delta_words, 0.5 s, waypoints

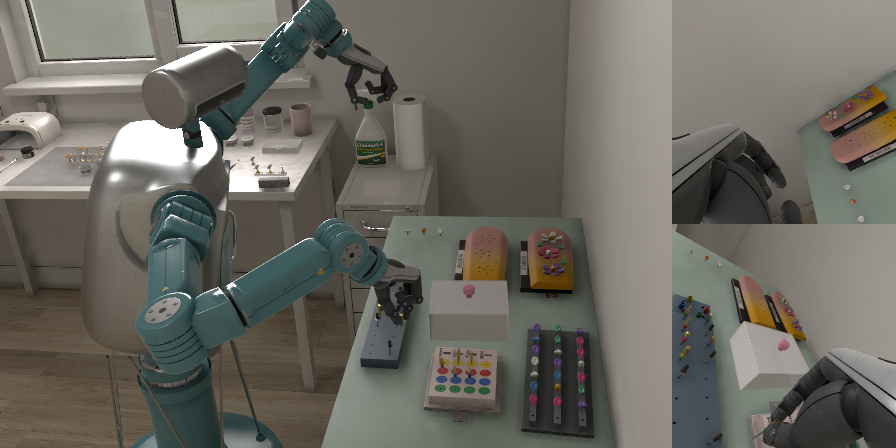R 43 764 1141, 5 100 4, 84 -6 54, 0, tips 15 38 125, 16 56 126, 6 44 69. L 29 543 1622, 0 100 0, -100 0 -10, 8, tips 18 -31 106, 18 -63 108, 6 -43 74. Base. Camera 879, -4 45 89, 100 9 0

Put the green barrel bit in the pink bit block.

R right 49 down 10 near 88 tipaway 0t500504498i500497499m500500500 L right 0 open 1i501500500m500500500 B500500500
